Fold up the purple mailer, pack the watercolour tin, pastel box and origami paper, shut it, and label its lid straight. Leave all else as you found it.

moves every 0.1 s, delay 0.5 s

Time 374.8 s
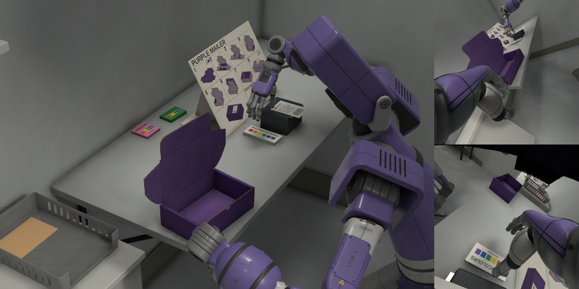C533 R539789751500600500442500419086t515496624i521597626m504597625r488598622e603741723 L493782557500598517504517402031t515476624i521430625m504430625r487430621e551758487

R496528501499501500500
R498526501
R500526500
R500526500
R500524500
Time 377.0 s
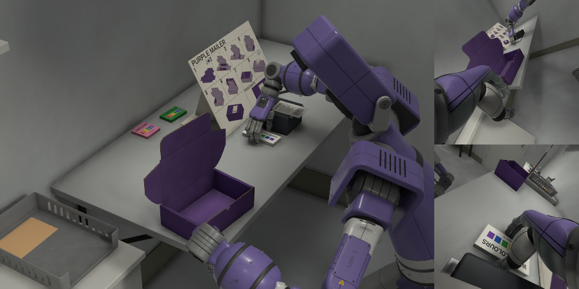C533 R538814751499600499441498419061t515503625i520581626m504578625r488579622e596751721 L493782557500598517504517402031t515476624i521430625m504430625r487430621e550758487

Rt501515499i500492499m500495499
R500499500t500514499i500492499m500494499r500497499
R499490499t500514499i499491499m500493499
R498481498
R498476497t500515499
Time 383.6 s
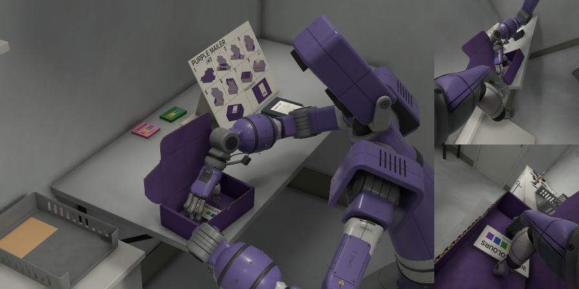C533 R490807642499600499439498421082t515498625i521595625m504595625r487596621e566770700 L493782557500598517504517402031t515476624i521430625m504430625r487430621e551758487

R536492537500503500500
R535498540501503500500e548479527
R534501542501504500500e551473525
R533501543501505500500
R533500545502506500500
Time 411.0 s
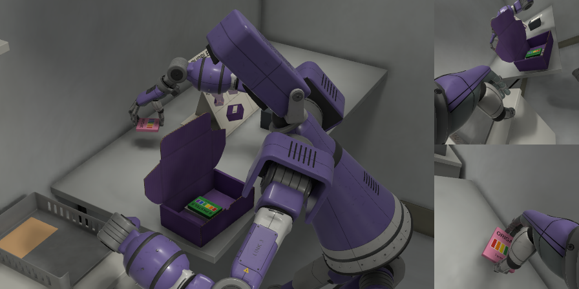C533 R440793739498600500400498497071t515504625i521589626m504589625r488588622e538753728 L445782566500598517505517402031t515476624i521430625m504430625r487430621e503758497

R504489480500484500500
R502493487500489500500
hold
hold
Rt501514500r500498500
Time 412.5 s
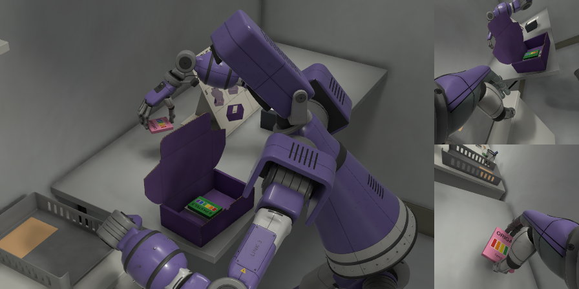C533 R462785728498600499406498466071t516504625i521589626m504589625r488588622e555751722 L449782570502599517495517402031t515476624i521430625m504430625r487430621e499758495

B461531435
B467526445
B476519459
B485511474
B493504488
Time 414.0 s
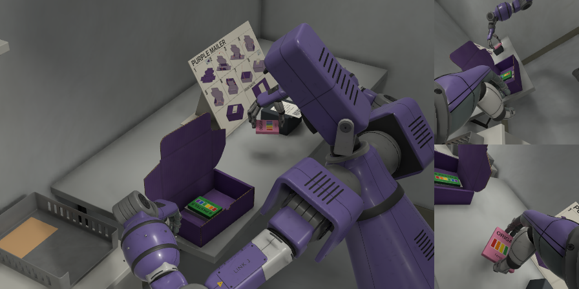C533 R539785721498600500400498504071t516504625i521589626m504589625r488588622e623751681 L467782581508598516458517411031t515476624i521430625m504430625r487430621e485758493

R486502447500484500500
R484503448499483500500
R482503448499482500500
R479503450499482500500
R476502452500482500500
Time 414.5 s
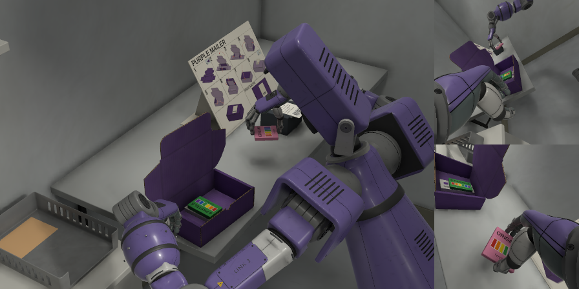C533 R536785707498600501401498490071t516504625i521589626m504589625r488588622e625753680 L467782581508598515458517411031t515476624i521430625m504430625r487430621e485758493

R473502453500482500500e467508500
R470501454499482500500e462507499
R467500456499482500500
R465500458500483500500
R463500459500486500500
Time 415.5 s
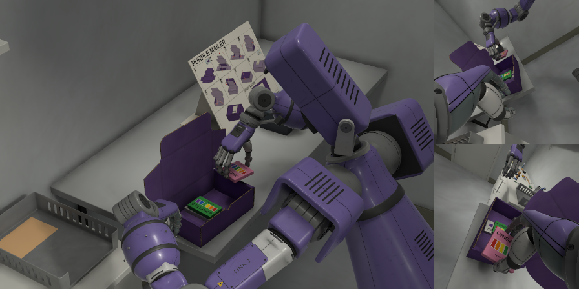C533 R508787658499600499426498433071t516504625i521589626m504589625r488588622e594762677 L467782581508598515458517411031t515476624i521430625m504430625r487430621e485758493

R487528495
R494524500
R498521502
R499516501t499510500i500496500m500495500
R499509500t500503500i500499500m500498500r500499500
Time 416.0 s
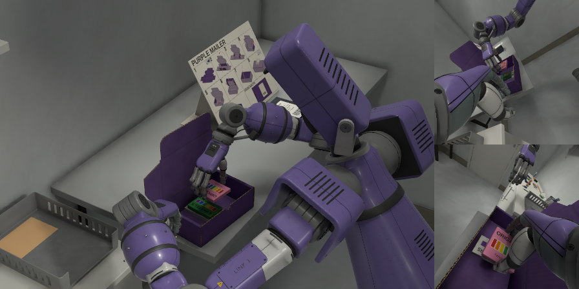C533 R492796644499600499435499424071t516504625i521589626m504589625r488588622e577766670 L467782581508598515458517411031t515476624i521430625m504430625r487430621e485758493

Rt500499500i500501500m500501500r500501500
Rt500499500m500502500r500502500
Rt500499500i500502500m500502500r500503500
Rt500498500i500503500m500503500r500503500
Rt500495500i500506500m500507500r500507500
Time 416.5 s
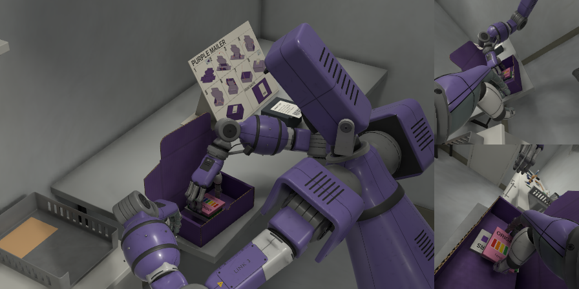C533 R490806644499600499435498424073t516502625i521590626m504590625r488588622e577769667 L467782581508598516458517411031t515476624i521430625m504430625r487430621e485758493

Rt500492500i500509500m500510500r500510500
Rt499494500r500509500
hold
Rt500499500
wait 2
R502487499
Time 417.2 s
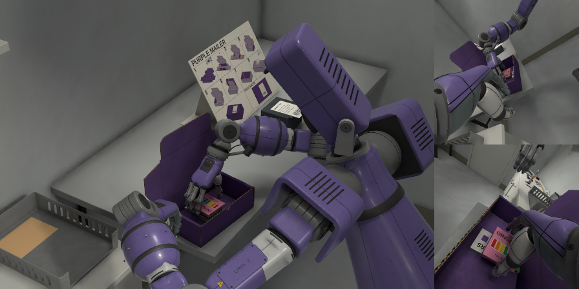C533 R490806644499600499434498424093t515493625i521601626m504601626r488601622e577769667 L467782581508598516458517411031t515476624i521430625m504430625r487430621e485758493

R503474498500502500500t500502500i500501500m500498500r500498500e502489508
R504468499500507502500i500498500
R505468501499513504500t500504500i500498500m500496500r500496500
R506469501499516505500i500500499
R506469501499518505500t500504500i500500499m500495500r500496500
R505467500499519506500t500501500i500505499m500499500r500498500
R504467499499519506500t500507501i500504499m500499500r500498500
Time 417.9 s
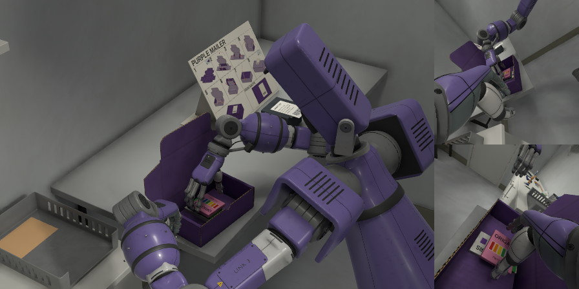C533 R491797644497600499431498427091t515494625i521600626m504600625r488600622e578766670 L467782581508598516458517411031t515476624i521430625m504430625r487430621e485758493

R503466499500518505500t499503500i500505498m500496500r500497500
R501466500500518505500i500497499r500496500
R500468500499518505500t500501499i500496498m500495500r500496500
R500468501499519506500t500502500i500495499m500495500r500496500
R499470502500519506500t500503500i500493499m500495500r500496500 L501501503
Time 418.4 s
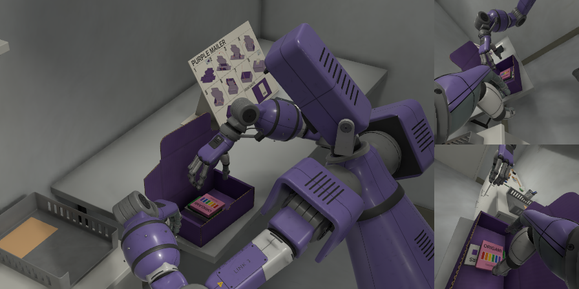C533 R493782644488599500414490450083t516498625i521596627m504596626r488596622e586764674 L467782581508598516458517411031t515476624i521430625m504430625r487430621e485758493

R498471504500519505500t500504500i500496500m500495500r500496500 L503502508500502500500
R497472506499518505500i500497500m500495500r500496500 L507506520500505500500
R496473508499519506500t500503500i500496500m500495500r500496500 L510510533499507501500
R495477509500519506500t500504500m500496500r500496500 L512512539499509501500
R495478509500518505500t500504500i500496500m500495500r500495500 L513512539499510501500
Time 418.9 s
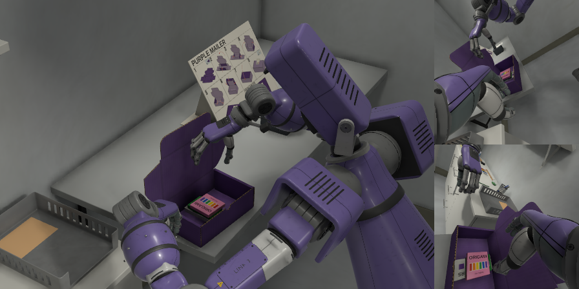C533 R494764645479598505404480482072t515503625i521592626m504589625r488590622e584759676 L467782581508598515458517411031t515476624i521430625m504430625r487430621e485759493

R494479509500518505500t500504500i500496500r500495500 L513513539499511501500
R494482511500519506500t500504500i500496500m500495500r500495500 L513512538499510501500
R492484512500519506500t500504500i500496500r500495500e486489497 L512514538500508501500
R491488513500518505500t500504500i500495500m500495500r500495500 L511516534500505501500i500501500m500501500r500501500
R488494513500518505500t500504500i500495500m500497500 L507521523500503501500t501496500
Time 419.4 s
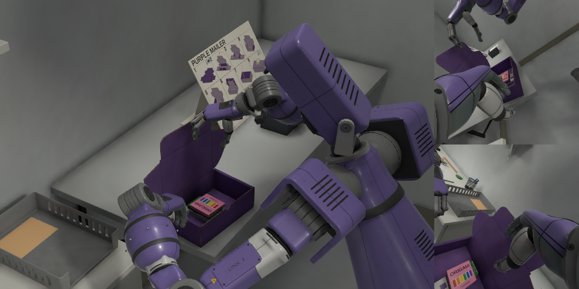C533 R491749649472595513407470519058t515509625i521584626m504581626r488583622e577754675 L472787597509599513446516417031t515476624i521430625m504430625r487430621e481767510

R485500514500518505500t500504500i500494500m500496500r500495500 L504526513t500499500
R485507512500514504500t500504500i500494500 L501525504t501497500i500501500m500501500
R488511510500509503500t500505500i500494500m500495500r500495500 L500520501t500501500
R492515508t500505500i500495500 L500511500
R494516505t500505500
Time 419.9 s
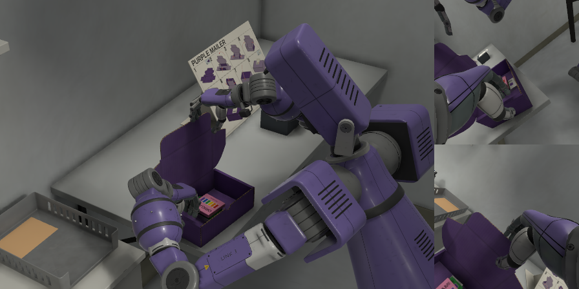C533 R487742655469592522420462546047t515514625i521578626m504575626r488576622e569750673 L478794614509599510436514425030t515476624i521431625m504431625r487430621e480773528

R497510503t500502500 L500501500
Rt500507499i500496499m500498499
R500500500t500502500i501500500m500500499
Rt500503500i500497500m500497500r500496500 Lt500498500i500502500m500502500r500503500
Rt500504500i500496500m500496500r500494500 Lt500496500i500504500m500505500r500505500
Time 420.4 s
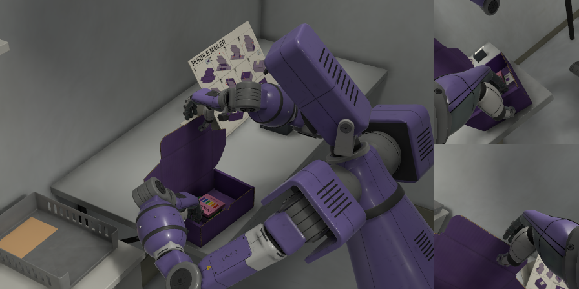C533 R481747661468591527431458559032t515522625i521568626m504569626r488569622e567753670 L478804616509599510435514425028t515474624i521432625m504432625r487431621e482776529

Rt500505500i500495500r500494500 Lr500505500
Rt500505500i500495500m500495500r500494500 Lt500497500i500504500m500505500r500505500
Rt500504500i500495500r500494500 Lt500497500i500504500m500505500r500505500
Rt500504500i500495500m500496500r500494500 Lt500497500i500504500m500505500r500505500
Rt500504500i500494500m500495500r500494500 Lt500497500i500504500m500505500r500505500
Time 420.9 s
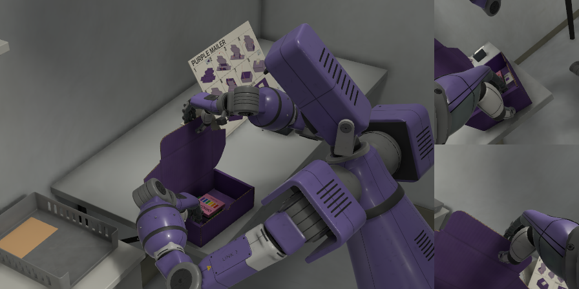C533 R481748661468591527431458559025t515526624i521566626m504566625r488567622e567753670 L478804616509599511435514425026t515474624i521433625m504433625r487432621e482776529

Rt500504500i500494500r500494499 Lt500497500i500504500m500505500r500505500
Rt499505500i500494500m500496500r500494499 Lt500496500i500504500m500501500r500505500
Rt499505500m500495500r500498500 Lt500496500i500504500m500499499r500499500
Rt500500499i500498499 Lt500501500i500505500r500499499
Rt500502499i500497499 Lt500497499i500502499m500503499r501503499
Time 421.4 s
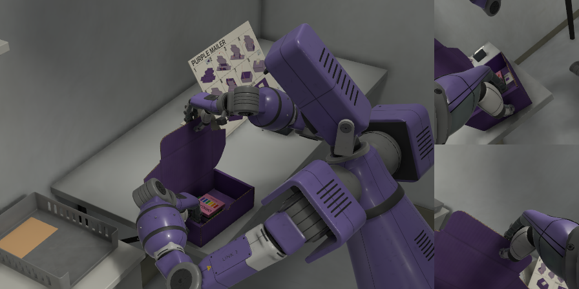C533 R481748661468591527431458559010t515533624i521558626m504560625r488557622e567753670 L478804616509599511435514425014t515468624i521439625m504441625r487440622e482776529

Rt501511497i499493498m500500499r500497499 Lt501489496i500506497m500505499r501502499
Rt501518494i499490496m500498498 Lt502482494i500509496m500507498r500502499
R500500500501500501500t502523492i499486495m500497498r501496498 Lt502481493i499510496r500503499
R502501499505500506500r501496498 Lr500503499
R504502497510500511500 Lm501506498
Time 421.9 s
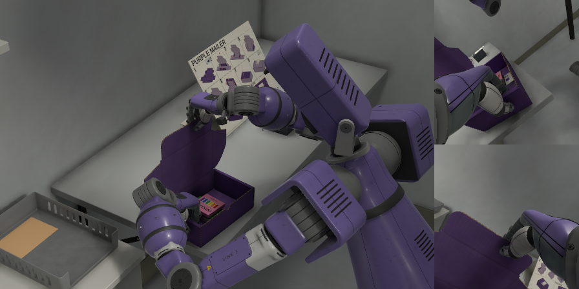C533 R481748661468591527431458559003t515535625i521552626m504553625r487553622e567753670 L478804616509599511435514425009t515466624i521443626m504442625r487442622e482776529

R506503495513500514500r500497499e516512504 Lt502483494m501506497
R507504494513500515500e517513504
R509505493513500515500e518516502
R512507491513500515500e518518500
R514509489513500515500e518518499
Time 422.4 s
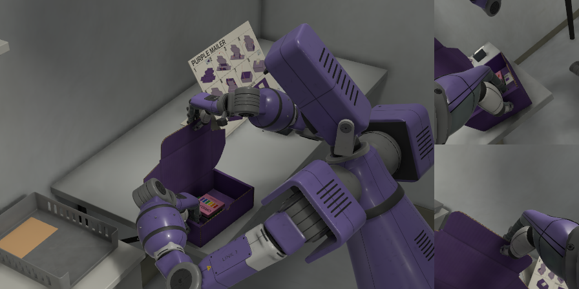C533 R481748661464588531433452557000t516537625i522551626m504552624r488552622e570756671 L478804616509599511435514425005t515463624i520444625m504444625r487443621e482776529

R515511488513500515500e518519498
R513513489513500515500e518519497
R510514492513500515500e517518496
R508517493513500515500e516518495
R507519495512500514500r501496498e514516494
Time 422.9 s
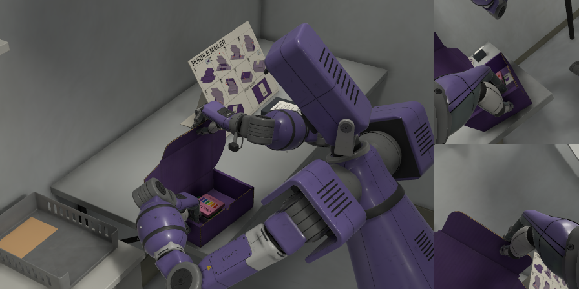C533 R485750657443567549449426543000t516536625i523551626m504552624r487552622e578763672 L478804616509599511435514425005t515463624i520444625m504444625r487443621e482776529

R504524497512500514500e513516493
R500528500512500514500e509515492
R496533504511500512500e504513491 L500500500
R492533507509500510500t501519492i497486494m500497498e499511491
R489528509506500507500e495508492
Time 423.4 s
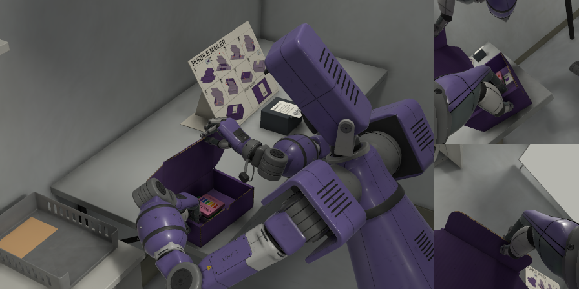C533 R491755652429534561474406522000t516538625i523551626m504552624r487552622e587772669 L478804616509599511435514425005t515464624i520444625m504444625r487443621e482776529

R490523509504500503500e495505493
R494514505e498502497
R499505502498500497500m501493497r501496498
R502492499495500495500
R503481498494500494500
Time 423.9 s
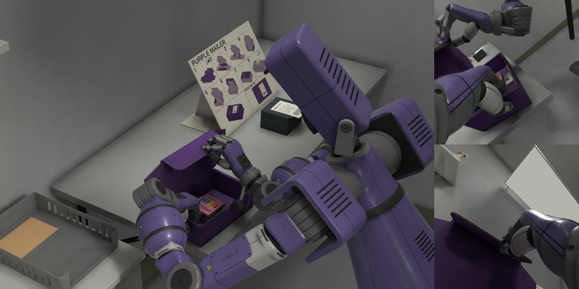C533 R489766654424506565496400504000t515538625i521553627m504554624r488552622e588778666 L479804616509599511435514425005t515464624i520444625m504444625r487443621e482776529

R500474501494500493500t501516493i498482492r500496498 Li500509497m500507497
R497472503494500493500t501512496i499487495m500496499r500497499e496487509 Lt501487496i500507498m500505498
R497482503t500504499i501496499m500499500r500499500 Lt500496499i500502499m500502499r500501500
R499493502498501498500t501500500i503502501m500501500r501500500 Lt500501500i499500500m500499500r500499500
Rt500499500i501502501m500502500r501501499 Lt500501500i500499500r500498500
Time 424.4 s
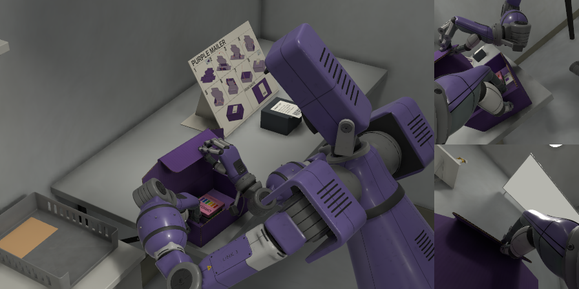C533 R488765654424507565494400505000t515540624i521553626m504554624r488553622e588777666 L479804616509599510435514425005t515463624i520444625m504444625r487443621e482776529

Rt500499500i501504501m500502500r500502499 Lt500502500i500498500m500498500r500498500
Rt500499500i501506501m500503500r500502499 Lt500502500i500498500m500498500r500497500
Rt500495500i500508500m500506500r500507500 Lt500506500i500494500m500493500r500493500
Rt500487499i500515497m500512500r500512500 Lt500508500i500490500m500490500r500490500
Rt500490500i500510498m500509501 Lt500507500
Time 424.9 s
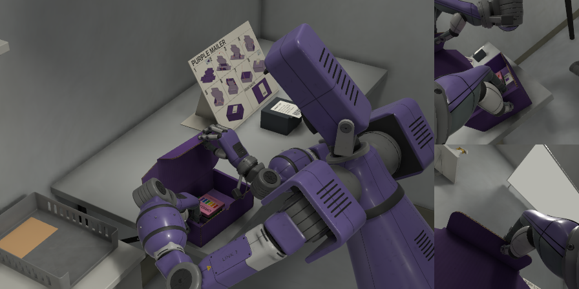C533 R488757655425518564486402511001t515538624i520554627m504554625r488554622e587774669 L478804616509599510435514425008t515465624i520443625m504443625r487442622e482776529

Rt500495500
Ri500501500 Li501498500
Ri500499500
R501500499t500498500i500501500m500502500r500502500 L500498500
R507497494i500501500 L500490500
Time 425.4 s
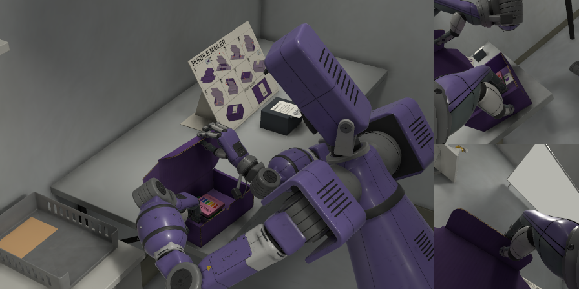C533 R488757655426518564486402512020t515530624i521565626m504564625r488564621e587774669 L478804616509599511435514425024t515472624i520434625m504434625r487433622e482776529

R513495489t500497500i500502500m500503500r500502500 L500481500
R515495488 L500476500
R512496490 L500476500
R507498494 L500485500
hold
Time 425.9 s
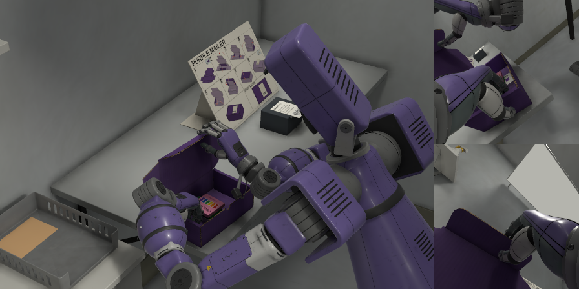C533 R489756654425518564486402512028t515526624i521569625m504568625r488569621e587774668 L478803616509599511435514425029t515475624i521431625m504431625r487430622e482775529

L500500500
hold
R499497499499500500500e497496501 L499499500500499499500t500501500
R494486493493499498500e486495499 L494493500500493497500
R488475488487497496500t500499500r500501500e475494495 L489486500500487494500m500499500
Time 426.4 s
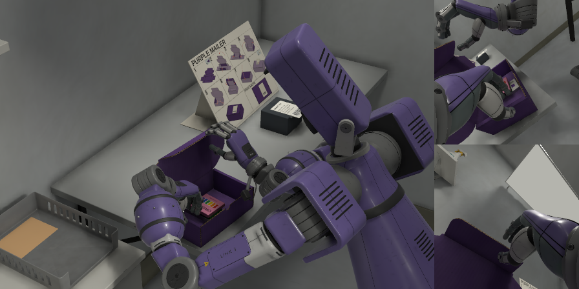C533 R494755650426518564486402512031t515524624i521570625m504570626r488570621e589776668 L478794616509599510435514425029t515475624i521431625m504431625r487430622e480772530

R485473490483496494500e474493495 L488486499500484492500
R486477499483496494500 L491489499500484491500
R488483511483496495500 L494492500500484491500
R489488520483496495500i500501500m500501500 L494493499500483492500t500501500i500499500r500499500
R491494529483497494500 L495495499499483492500
R494499535483497494500e513488514 L495496499500484492500
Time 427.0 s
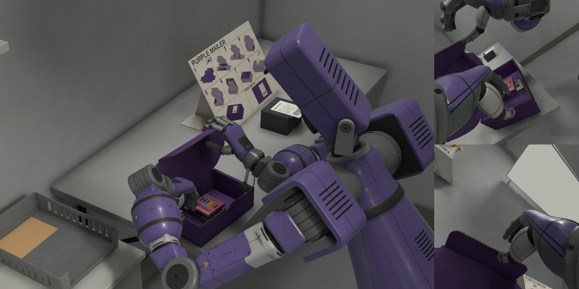C533 R490747646425532558481406527032t515523624i521570625m504570626r488571621e581773667 L475789616515598512449518416030t515475624i521431625m504430625r487430622e479771528

R497504540483496494500e521488516 L495496499500484492500
R500507543483496495500t500499500r500501500e526489516 L496496499500483492500
R504510543483496495500e528490514 L496495499500483492500
R507512541483497494500e529490513 L495495498500484492500
R510513539482497494500e529490512 L495495498500484491500
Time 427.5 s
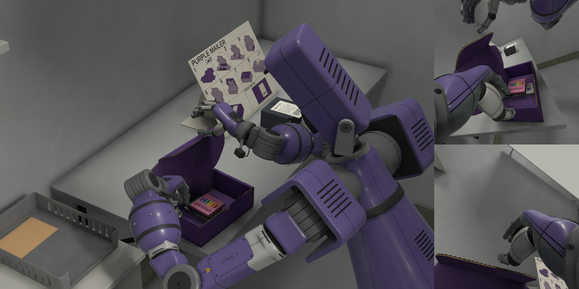C533 R484743659426556537468422555033t515523624i521571625m504571626r488571621e581768670 L472786615526595518482523404031t515476624i521430625m504430625r487430622e480772522

R513514535482497494500i500501500m500501500e528490510 L495495499500484492500t500501500m500499500r500499500
R516515530483496494500e527491508 L494494498499483492500
R517513525483496495500e526490507 L493492498499483492500
R519514518483497495500 L493493498500484492500e501496490
R520513514483497494500 L491491498500484492500i500499500
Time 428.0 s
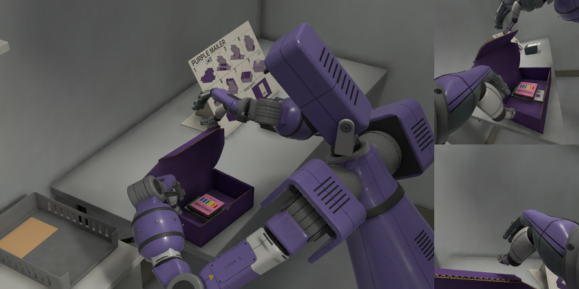C533 R487749679431572512457447573034t515522624i521571625m504571626r488572621e595762677 L470783615534590527515523404032t515476624i521430625m504430625r487429622e482773516

R520513510483496494500 L490490498500483492500
R519514508482496494500 L489488498500483492500m500499500
R517515507483497494500 L488487498500484492500
R515516506484497494500 L486485499500484492500t501501500r500499500
R510511505488497496500 L483484500500484492500
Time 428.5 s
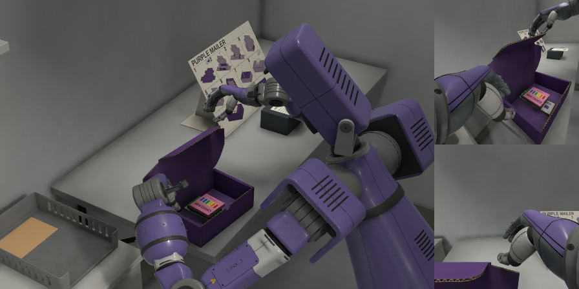C533 R497757689439578485449476582035t515522624i521572625m504572626r488572621e608757680 L466778615537585537546518413033t514477624i521429625m504429625r487429622e483771511

R506507504492498498500 L480482502500483491500
L478482505499483491500
L476483509499483492500i500499500
L476488515500484493500
L478493520500485493500
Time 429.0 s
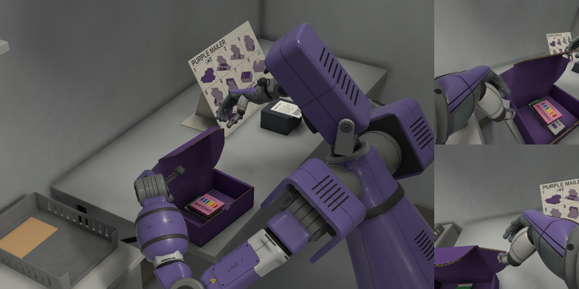C533 R505763691447575461443503582035t515522624i521572625m504572626r488572621e615755681 L459771614537580548572509431034t515478624i521429625m504428625r487428622e482769511

L486497514500490495500
hold
L500500500
hold
hold
